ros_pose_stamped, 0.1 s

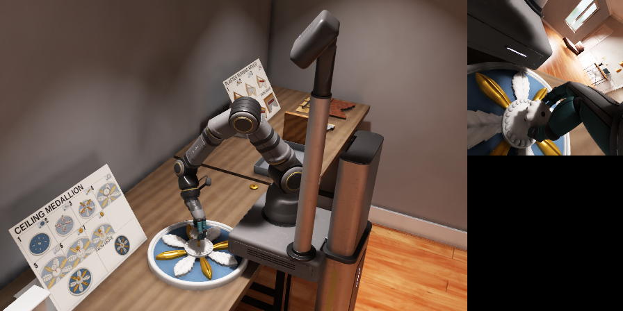R 292 163 96, 0 -1 -100, -74 68 -1, 48, tips 12 9 105, 17 69 105, 3 70 105. Base. Camera -398 1359 1146, 38 -79 -48, -89 -45 4
pose: {position: {x: 0.2923, y: 0.1629, z: 0.0960}, orientation: {x: -0.403, y: 0.915, z: -0.004, w: 0.000}}
gripper: {position: 0.0477}
thumb: {thumb_x: 0.0117, thumb_y: 0.0093, thumb_z: 0.1045}
index: {index_x: 0.0175, index_y: 0.0694, index_z: 0.1055}
middle: {middle_x: 0.0034, middle_y: 0.0699, middle_z: 0.1052}
base: {forward: 0.0000, left: 0.0000, turn_left: 0.000}

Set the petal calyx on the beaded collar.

pose: {position: {x: 0.2903, y: 0.1683, z: 0.0914}, orientation: {x: -0.412, y: 0.911, z: 0.000, w: 0.000}}
gripper: {position: 0.0328}
thumb: {thumb_x: 0.0121, thumb_y: 0.0212, thumb_z: 0.1036}
index: {index_x: 0.0170, index_y: 0.0618, index_z: 0.1044}
middle: {middle_x: 0.0036, middle_y: 0.0652, middle_z: 0.1041}
base: {forward: -0.0001, left: 0.0000, turn_left: 0.000}
